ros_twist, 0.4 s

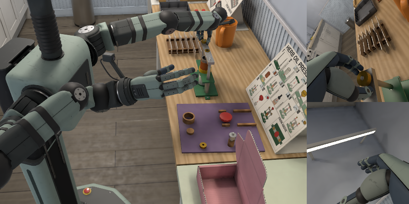R 475 -135 604, 70 70 11, 61 -67 42, 81, tips 13 -10 103, 18 89 104, 3 90 105, -11 90 102. L 435 682 215, 0 0 -100, 71 -70 0, 36, tips 13 -15 105, 20 -63 106, 5 -63 105, -8 -34 55. Base. Camera 584 -730 1032, -21 73 -65, 96 27 -1

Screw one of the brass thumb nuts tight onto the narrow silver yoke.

right_twist: {linear: {x: 0.000, y: 0.000, z: 0.000}, angular: {x: 0.00, y: 0.00, z: 0.00}}
right_gripper: {position: 0.081}
right_thumb: {thumb_x: 0.000, thumb_y: 0.000, thumb_z: 0.000}
right_index: {index_x: 0.000, index_y: 0.000, index_z: 0.000}
right_middle: {middle_x: 0.000, middle_y: 0.000, middle_z: 0.000}
right_ring: {ring_x: 0.000, ring_y: 0.000, ring_z: 0.000}
left_twist: {linear: {x: 0.000, y: 0.000, z: 0.000}, angular: {x: 0.00, y: 0.00, z: 0.00}}
left_gripper: {position: 0.022}
left_thumb: {thumb_x: 0.000, thumb_y: -0.014, thumb_z: 0.000}
left_index: {index_x: 0.000, index_y: 0.019, index_z: 0.000}
left_middle: {middle_x: 0.000, middle_y: 0.026, middle_z: 0.000}
left_ring: {ring_x: 0.000, ring_y: 0.000, ring_z: 0.000}
cmd_vel: {linear: {x: 0.000, y: 0.000}, angular: {z: 0.000}}
